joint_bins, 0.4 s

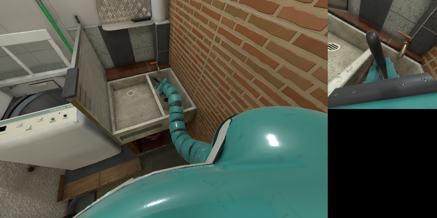R joints 27 9 -13 20 21 -15 -84, 851 -222 209, 94 18 -28, 32 -75 59, 20. Torso joints 734. Camera 150 -27 848, 53 -19 -83, -34 -94 0

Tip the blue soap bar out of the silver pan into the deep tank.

123 127 130 129 128 129 122 0 128
